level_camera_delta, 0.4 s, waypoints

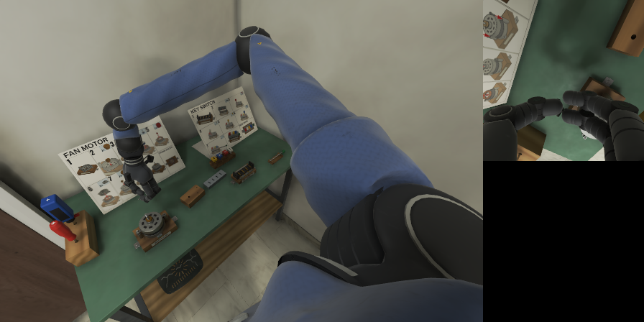R -396 640 467, -12 99 -11, 93 7 -37, 0, tips 0 -13 158, 15 8 160, -15 8 160. Base. Camera 756, 0 69 73, 100 0 0

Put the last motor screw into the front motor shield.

R511495503485548502500t500502499i500500500m500499500 B500500500
